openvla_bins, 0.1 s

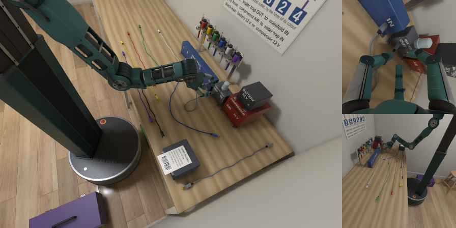R 186 -129 802, 69 29 66, 56 36 -75, 36, tips 0 -23 153, 29 17 154, -20 12 152. Base. Camera 1432, 9 -54 -84

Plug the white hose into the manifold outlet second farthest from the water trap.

117 119 124 120 129 149 52 128 128 128 128 128 128 128 128 128 128 128 128
